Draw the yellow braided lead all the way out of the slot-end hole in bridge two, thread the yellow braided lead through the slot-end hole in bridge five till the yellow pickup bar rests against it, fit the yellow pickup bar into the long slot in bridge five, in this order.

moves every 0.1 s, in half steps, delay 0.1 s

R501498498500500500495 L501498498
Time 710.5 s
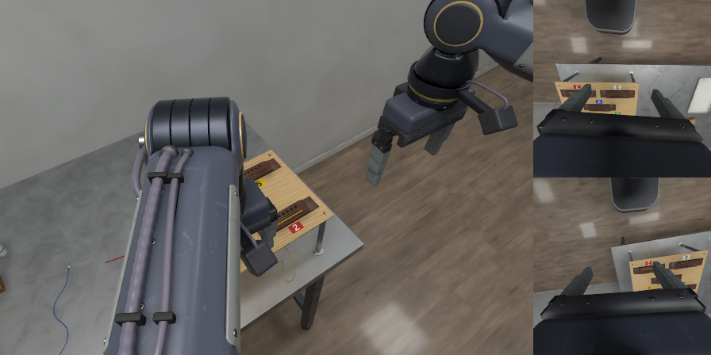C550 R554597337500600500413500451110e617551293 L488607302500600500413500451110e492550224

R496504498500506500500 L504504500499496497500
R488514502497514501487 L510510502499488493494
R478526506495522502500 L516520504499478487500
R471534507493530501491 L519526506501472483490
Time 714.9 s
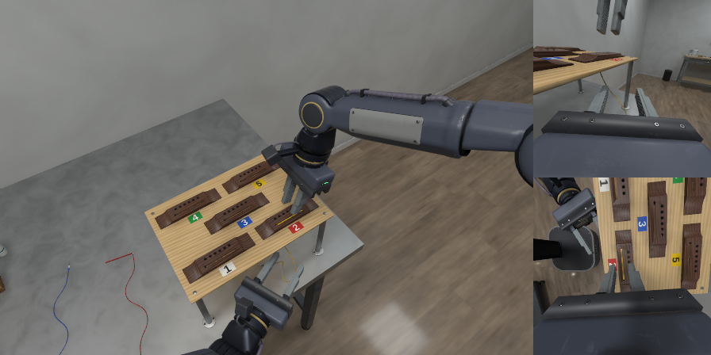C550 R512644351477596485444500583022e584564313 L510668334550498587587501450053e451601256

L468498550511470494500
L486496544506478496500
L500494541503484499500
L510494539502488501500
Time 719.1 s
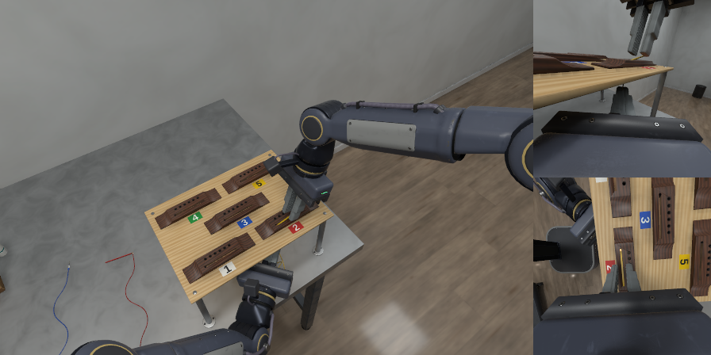C550 R512651351476596484444500583014e583566315 L506667349528490596596500472000e452612263

hold
hold
R501498498499500502486
hold
R503498499500500500500
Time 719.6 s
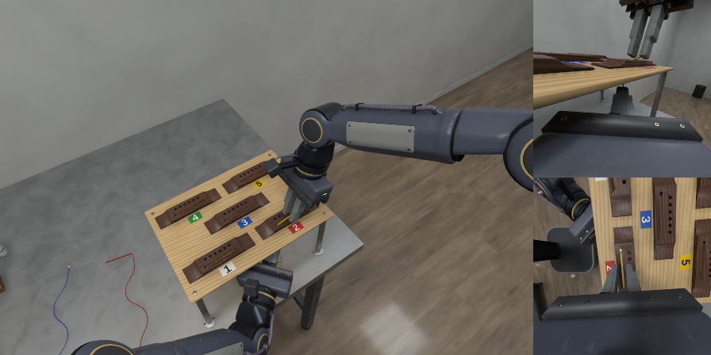C550 R512652351476596484444500583014e583566315 L506667349528490596596500472000e452612263

hold
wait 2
L501500498500500500530
hold
hold
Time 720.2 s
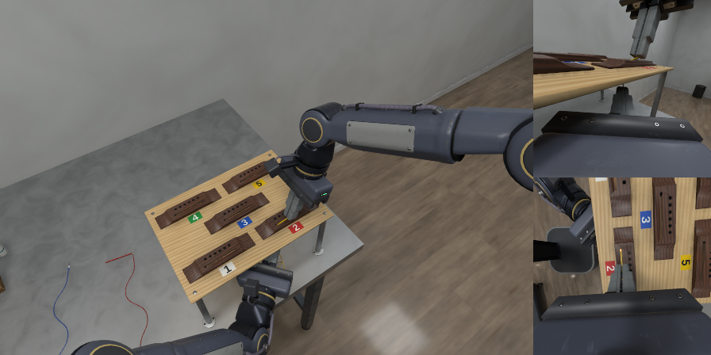C550 R512652351476596484444500583002e583566315 L506667349528490596596500472000e452612263

hold
hold
hold
R503494499 L499498487500504500500
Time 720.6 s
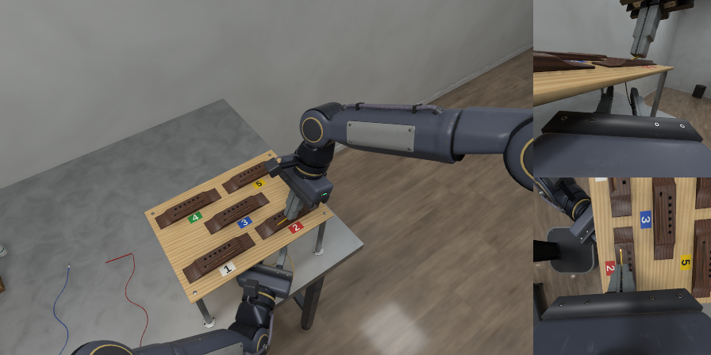C550 R512652351476596484444500583002e583566315 L506668349528490596596500472030e452612263

R503486499 L492502466500510500500
R503476499499500502500 L495504450499514502500
R503468499498500504500 L508502445497520503500
R503460499495500507500 L527498446491526505500
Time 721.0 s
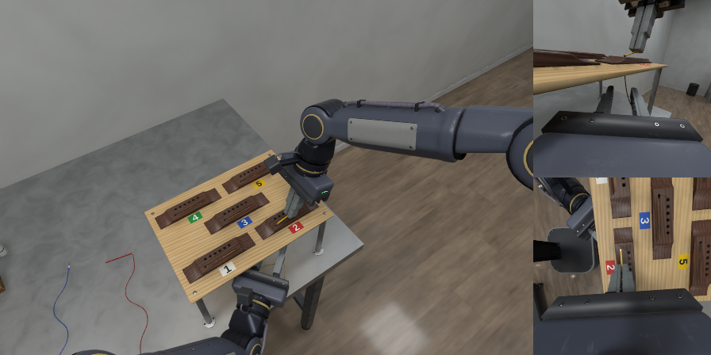C550 R512650351475595483444500583002e584565315 L505668343533490594594500467030e450610259

R503448499493500512500 L542496446489532506500
R503436499492500514500 L551494445485534509500
R503430499496500514500 L551494445484532508500
R501422498502500512500 L543488453480528511500
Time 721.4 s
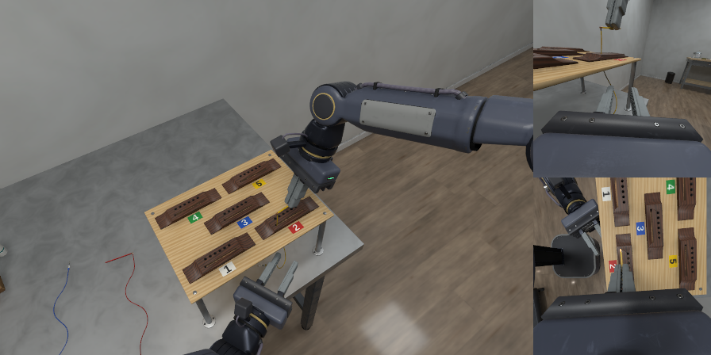C550 R512640351469593480445499583002e589564314 L512668332552499585585501448030e450602255

R501414498506500511500 L532480466479518515500
R502406496507498509500 L520472478474508520500
R503404497509498510500 L511466485471500523500
R503406499509500510500 L504462491470496524500
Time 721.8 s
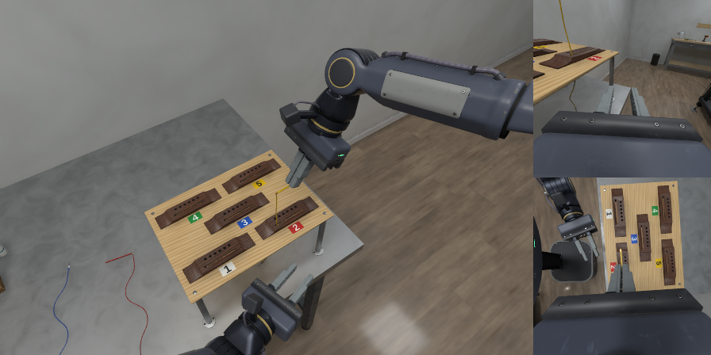C550 R512622351461590482445493583002e594559310 L519664325562518576578499437030e457586251

R501406498509500510500 L504462491470496524500
R501406498509498510500 L501460492471498523500
R501410498509498510500 L497460492474500522500
R501422498508500508500 L479458504483504515500
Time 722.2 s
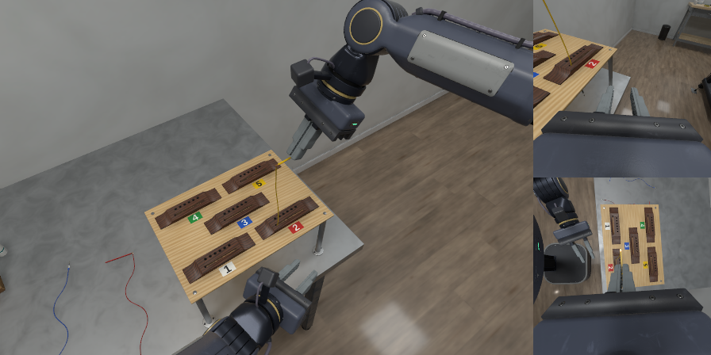C550 R512603351455588487445484582002e597556306 L519657323556544571579499439030e469566241

R501440498504500506500 L459454515494512504500
R501460498503500503500 L442456525504522495500
R500466500503500503500 L430458532508528490500
R501464498503500503500 L428468543511530489500
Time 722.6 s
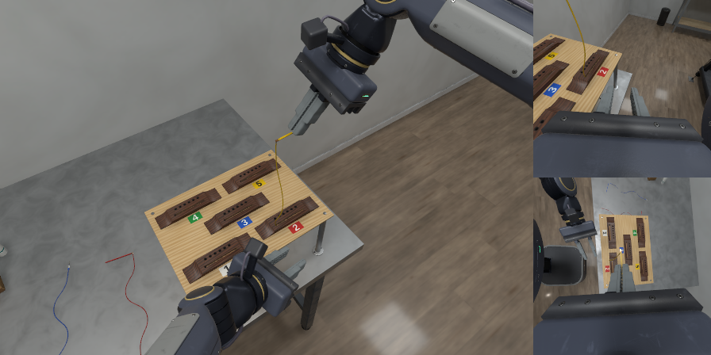C550 R512590351451587491445478581002e597556304 L512648326558550564574499433030e474561235

R501462498500500504500 L435480557509528489500
R502464496500500504500 L452492562508524492500
R503464499500498504500 L466498555504516495500
R503462497 L483498536503510497500
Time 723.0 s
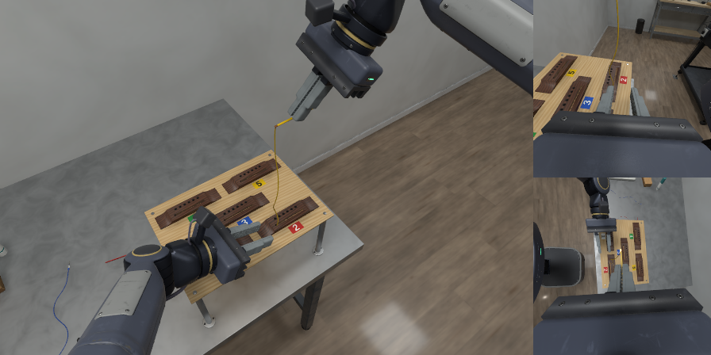C550 R512583351449585492446476581002e597556304 L498643337573542553559499419030e468569246

R503464497501500503500 L494498515
R502462496502500505500
R502464496
R501466498500500504500
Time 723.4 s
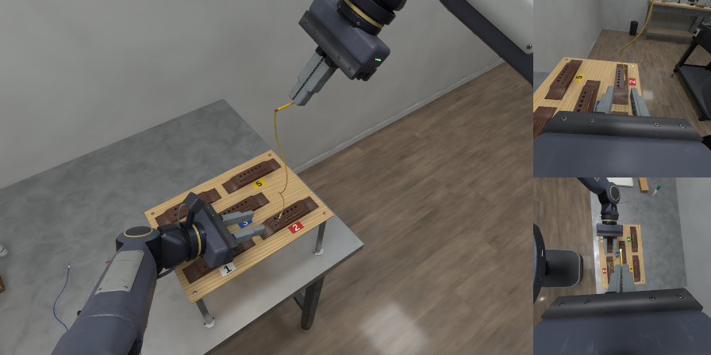C550 R512575351446584492446474580002e595556305 L495643342576541550555499416030e467574250

R501468498501500503500
R503474499501500503500
R503486497
R501494498
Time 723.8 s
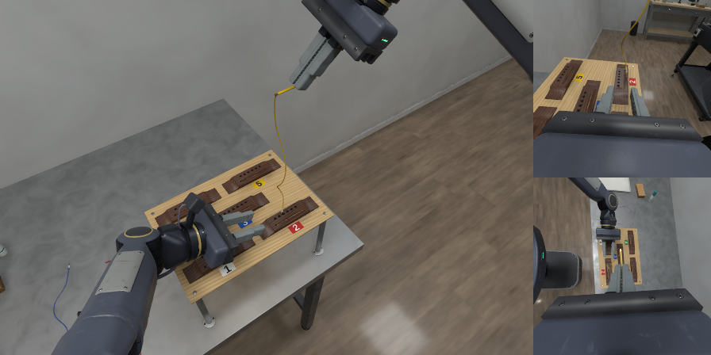C550 R512569351445583492447472580002e593557305 L495643342576541550555500417030e467574250

R501498498
hold
hold
hold
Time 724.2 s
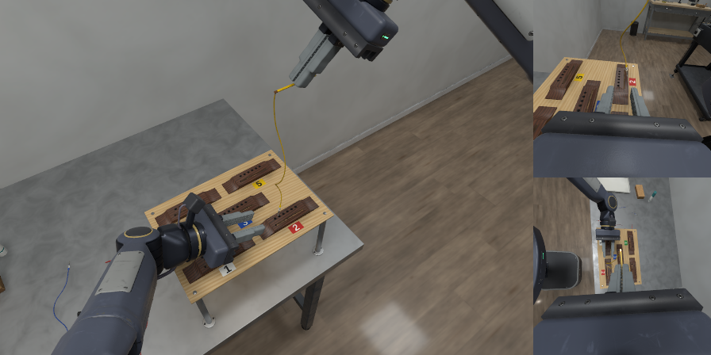C550 R512568351445583492447472580002e592557306 L495643342576541550555500417030e467574250

hold
hold
hold
hold
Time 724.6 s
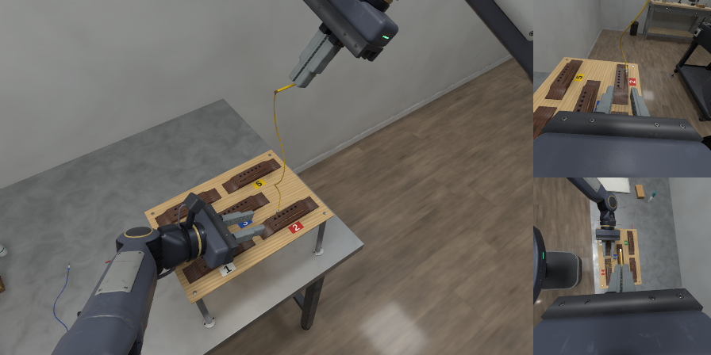C550 R512568351445583492447472580002e592557306 L495643342576541550555500417030e467574250

hold
hold
hold
hold
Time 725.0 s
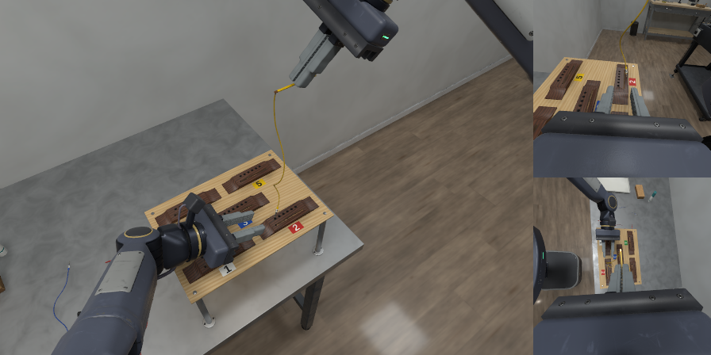C550 R512568351445583492447472580002e592557306 L495643342576541550555500417030e467574250

hold
L509496504491498505500
L517492507484498513497
L522490509477498519500
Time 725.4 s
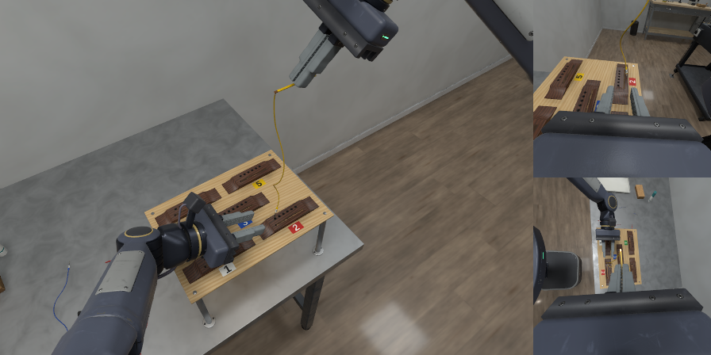C550 R512568351445583492447472580002e592557306 L496643342576542550556498417030e468573251

L522490509474498522500
L522490509472496521500
L520488508473496519497
L520488508474496520500
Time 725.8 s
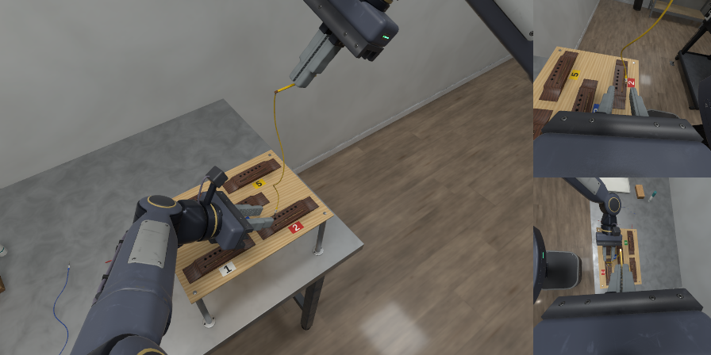C550 R512568351445583492447472580002e592557306 L500641344568560542558491419027e477567254

L520490508474498520500
L520492508481498514500
L520496508490498509496
L518498508
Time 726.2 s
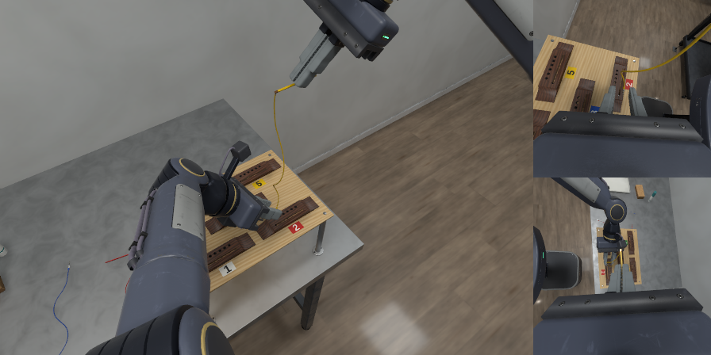C550 R512568351445583492447472580002e592557306 L504639347559575531561485422024e486565258

L518498508
L511498505
hold
hold
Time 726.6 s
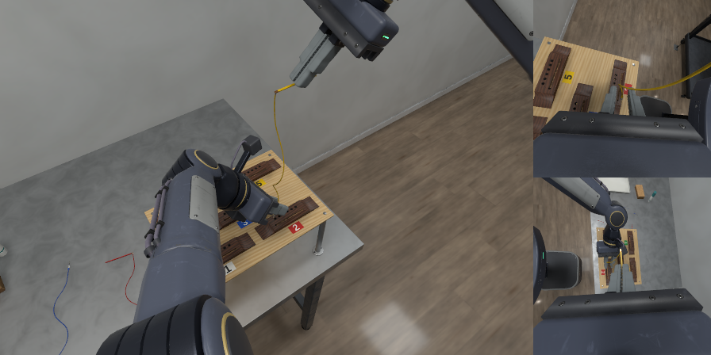C550 R512568351445583492447472580002e592557306 L507639348557576530562484423020e488565259

hold
L501498498500500500497
L501498498500500500496
hold
hold
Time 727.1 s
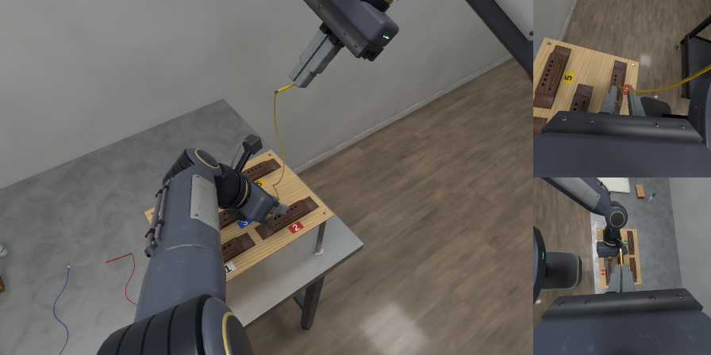C550 R512568351445583492447472580002e592557306 L507639349557576530562484423019e488565259

L501500498500500500497
hold
L501498498500500500497
hold
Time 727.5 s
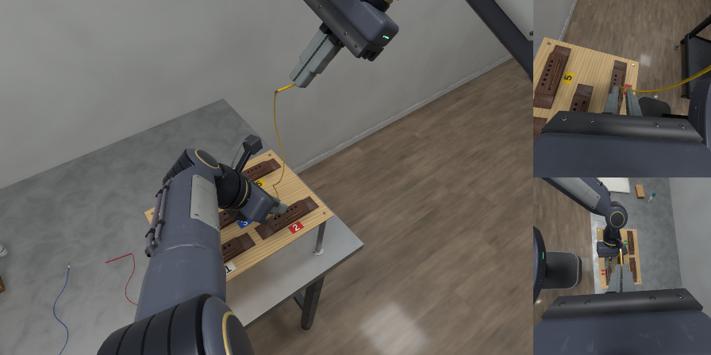C550 R512568351445583492447472580002e592557306 L507640349557576530562484423013e488565260

L501498498500500500497
hold
L501498498500500500497
hold
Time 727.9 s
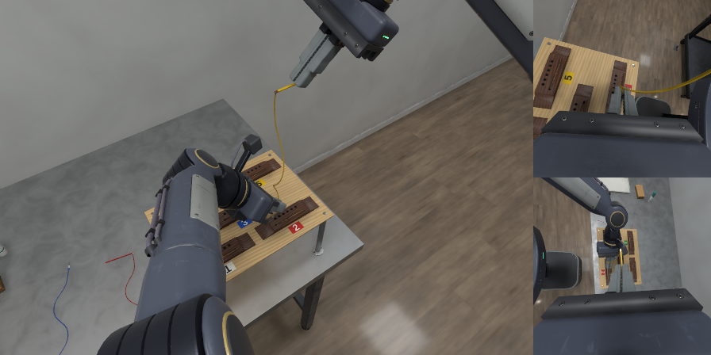C550 R512568351445583492447472580002e592557306 L507639349558576530562484423004e488565260

hold
hold
R493504512505500504500 L489500517507500494500
R481510529512500507500 L476502536515502491509
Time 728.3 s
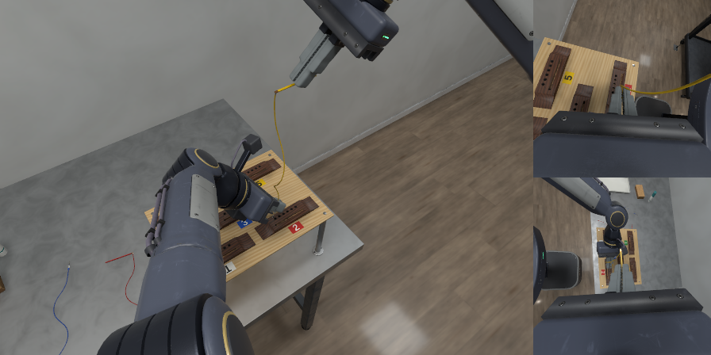C550 R512568351445583492447472580002e592557306 L507639349558576530562484423002e488565260

R471514542516500509500 L466506551519502486500
R469510548515500511500 L464504554521500485500
R471506549517500511500 L462504555524498484500
R471506549517500511500 L462502555524500484500
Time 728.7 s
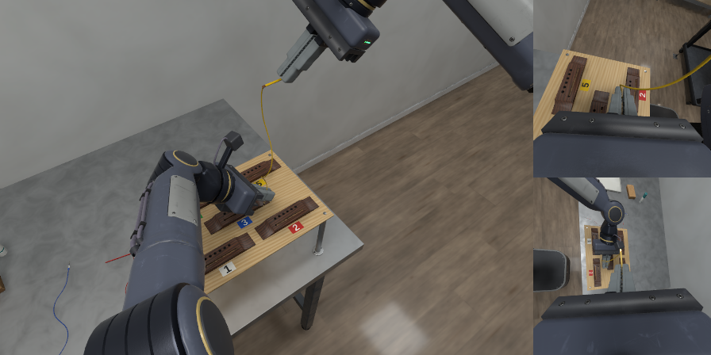C550 R507571359440580499449462577002e590559308 L501640358564567538559488420003e481572265

R470506546519500512500 L461502557524500484500
R469506548517502511500 L461504557524500484509
R471504549517502511500 L462504555523500486500
R473506543515500511500 L464504550521500487500
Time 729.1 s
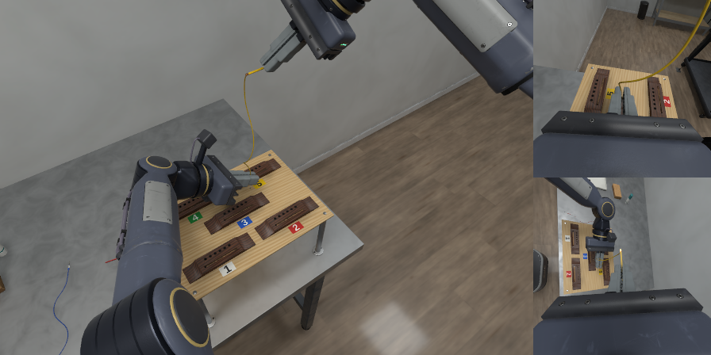C550 R500572370434574509452449571002e587562311 L492641370571552548558495419003e474585271

R481510529512500507500 L475506535515500489500
R490514513507500505500 L488512519509500493500
R498516504 L498516506
R503518499502500501500 L502520501
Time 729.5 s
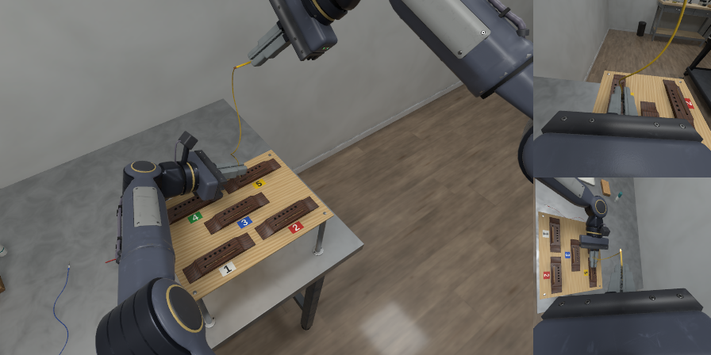C550 R496575377430570515455441567002e585564313 L486643378575541553558500418003e470598276

R502514496 L501514498
hold
hold
hold
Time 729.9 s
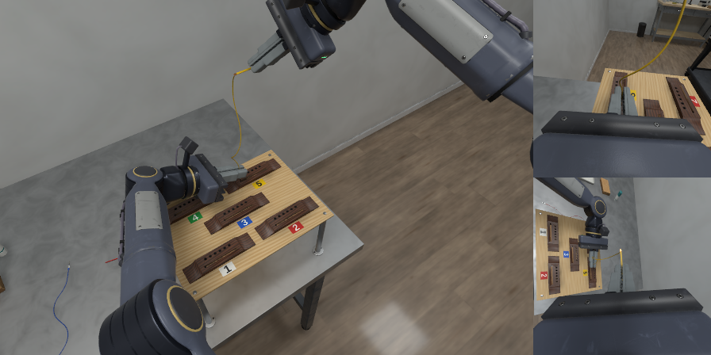C550 R496577377430569515455440566002e587563313 L486646379575540553558500418003e470600277

R503504499 L502502496500498500500
R502510501496500498500 L502506496
R503514499 L502508496
R501514498496500498500 L503510499
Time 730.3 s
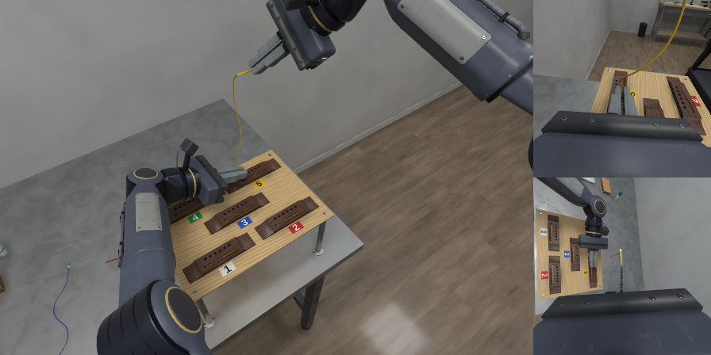C550 R496579377430570514455441567002e587563313 L486647378574540554559500419003e469600277

R501512498496500498500 L503510499
R501512498495500496500 L501510498
R501508498 L501512498
L502512496
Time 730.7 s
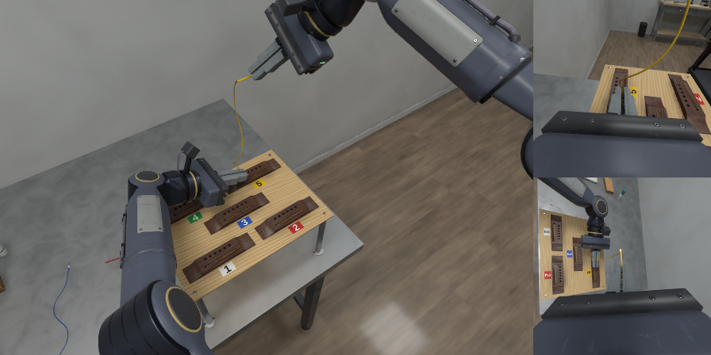C550 R496582377431572512454444569002e586564314 L486649379574540554559500419003e469601277

hold
hold
hold
hold
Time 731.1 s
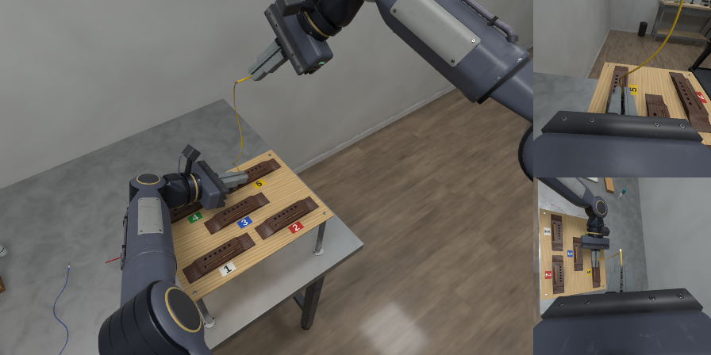C550 R496582377432572512454444569002e586564314 L486651379574540554559500419003e469601277

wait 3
L502496496500500500540
L502496496500500500540
L501498498500500500540
L501500498500500500540
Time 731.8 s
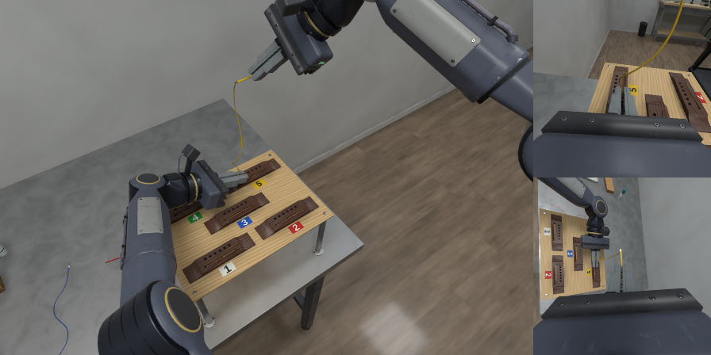C550 R496582377432572512454444569002e586564314 L486650378574540554559500419006e469601277

L501500498500500500529
hold
hold
hold
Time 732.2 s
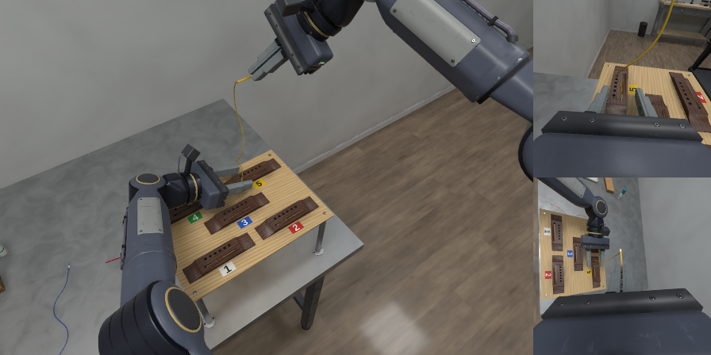C550 R496582377432572512454444569002e586564314 L486651378574540553559500419049e469601277

L504490500
L507476503499500502500
L508464506498500504500
L508464506
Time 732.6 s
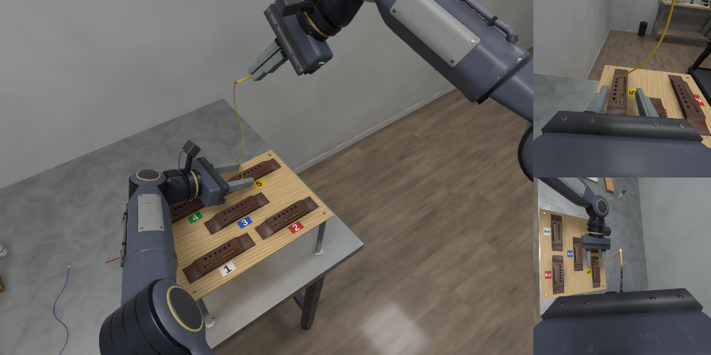C550 R496582377432572512454444569002e586564314 L487648379574541553559500419049e469601277

L507474505499500502500
L504486502
hold
hold
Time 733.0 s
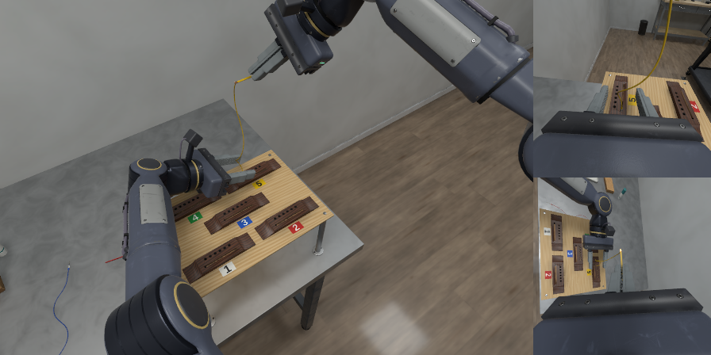C550 R496582377432572512454444569002e586564314 L488644380573542553558500419049e471599278

L501498498500500500460
L501498498500500500460
L502498496500500500460
hold
L501498498500500500460
L503498499500500500470
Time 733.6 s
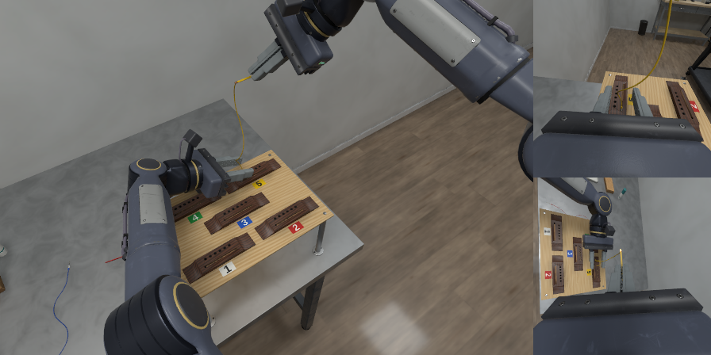C550 R496582377432572512454444569002e586564314 L488644380573542553559500419030e471598278

hold
hold
R501506498498500499500 L502504496
R501522498494500498500 L500518494
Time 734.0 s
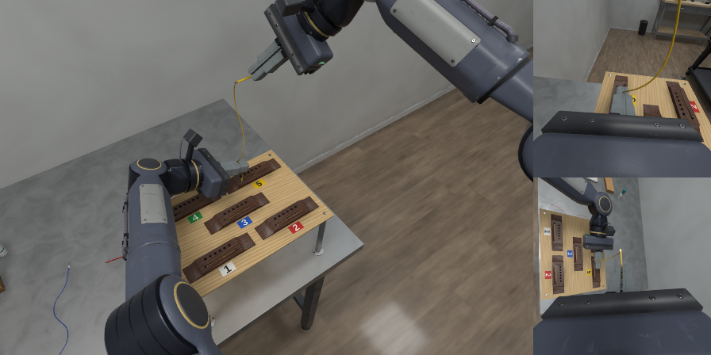C550 R496582377432572512454444569002e586564314 L488644380574542553558500419000e471599278

R500532500493500495500 L500530494
R500532500493500495500 L500532494
R502522501495500496500 L502524494500500500540
R503508499496500498500 L502510496500500500540
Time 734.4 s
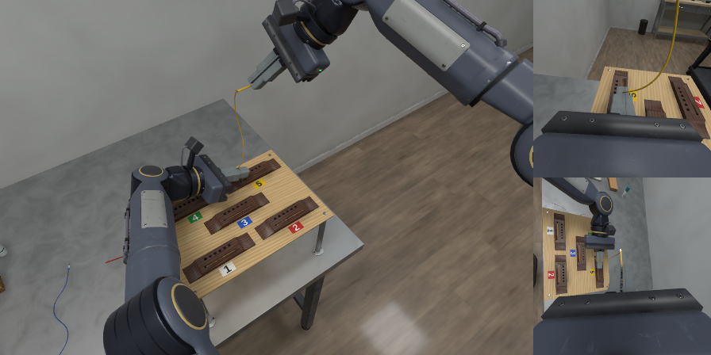C550 R495587378434574509452448571002e585566316 L488649380574542553558500419000e470600278

L502500496500500500540
L501498498502500501540
L501498498500500500540
L501498498500500500529
